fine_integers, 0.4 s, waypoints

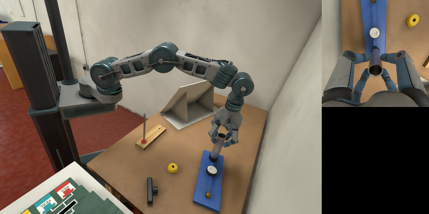R 524 -495 891, 0 0 -100, 4 100 0, 45, tips 0 -32 157, 32 0 158, 0 32 157, -32 0 157. Base. Camera 34 -854 1372, 38 75 -54, 91 -41 8
52400,-49480,89096,-622,-31363,-25,4471,0,-3160,15717,3189,0,15759,0,3211,15725,-3236,0,15726,0,0,0

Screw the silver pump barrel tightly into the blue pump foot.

52430,-49485,89119,7879,-30366,-7,3148,0,-2459,15714,2441,0,15710,0,2526,15724,-2551,0,15727,4,1,2
